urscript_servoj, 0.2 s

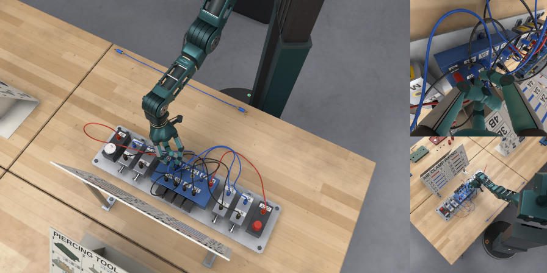R joints -53 40 43 3 -81 -61, 338 498 90, -28 63 -73, -30 67 68, 17, tips 0 29 104, 9 5 152, -9 5 152. Torso joints 801. Base. Camera 272 968 1233, -4 -44 -90, -100 4 2
servoj([-0.9264, 0.6967, 0.7418, 0.0478, -1.4085, -1.0689])
rq_move(226)
set_thumb([0.000, 0.029, 0.104])
set_index([0.009, 0.005, 0.152])
set_middle([-0.009, 0.005, 0.152])
set_torso([0.801])
set_base([0.000, 0.000, 0.0000])

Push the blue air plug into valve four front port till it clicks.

servoj([-0.9261, 0.7000, 0.7280, 0.0471, -1.3995, -1.0696])
rq_move(252)
set_index([-0.003, -0.001, 0.146])
set_middle([0.003, -0.001, 0.146])
set_base([0.000, 0.000, -0.0002])
